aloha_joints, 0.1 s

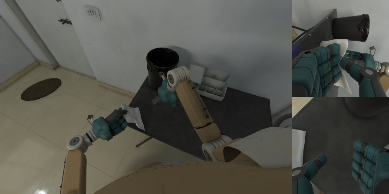R joints 6 12 108 13 -102 91, 456 -287 850, 20 1 -98, 8 -100 0, 69, tips 0 -49 180, 43 46 184, 14 46 184, -14 46 184, -43 46 184. L joints -1 -4 76 85 -65 76, 459 -28 846, 40 -91 -13, 5 -12 99, 0, tips 0 11 180, 43 -10 184, 14 -10 184, -14 -10 184, -43 -10 183. Torso joints 609. Camera 86 -27 1498, 55 -20 -81, -35 -94 0
[-0.024, -0.068, 1.331, 1.480, -1.126, 1.328, 0.00, 0.000, 0.011, 0.180, 0.043, -0.010, 0.184, 0.014, -0.010, 0.184, -0.014, -0.010, 0.184, -0.043, -0.010, 0.183, 0.103, 0.211, 1.891, 0.224, -1.775, 1.596, 0.44, 0.000, -0.049, 0.180, 0.043, 0.046, 0.184, 0.014, 0.046, 0.184, -0.014, 0.046, 0.184, -0.043, 0.046, 0.184, 0.609]

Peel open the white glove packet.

[-0.037, -0.073, 1.307, 1.475, -1.122, 1.296, 0.00, 0.000, -0.015, 0.165, 0.043, 0.002, 0.178, 0.014, 0.002, 0.178, -0.014, 0.002, 0.178, -0.043, 0.002, 0.178, 0.103, 0.211, 1.892, 0.224, -1.775, 1.596, 0.45, 0.000, -0.049, 0.180, 0.043, 0.045, 0.184, 0.014, 0.045, 0.184, -0.014, 0.045, 0.184, -0.043, 0.045, 0.184, 0.609]
